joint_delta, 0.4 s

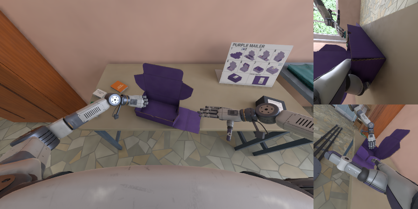R joints -5 88 -26 111 132 -37 -81, 387 -331 851, 7 17 -98, 39 90 19, 96, tips 123 19 41, 27 143 97, 5 153 102, -18 145 97, -40 124 84. L joints 38 43 -59 95 85 -35 -95, 566 103 805, 65 -20 -73, 28 96 -2, 5, tips 14 -39 123, 21 -59 124, 4 -60 124, -13 -60 122, -27 -62 109. Torso joints 700. Base. Head 0 54. Camera 123 0 1402, 58 0 -81, 0 -100 0

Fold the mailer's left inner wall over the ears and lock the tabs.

R675363472495180325787500t500500499i500500500m501499501r500500500l499502499 L471532490564362556664495t501484493i500504498m500505498r500504499l500500500 E499500
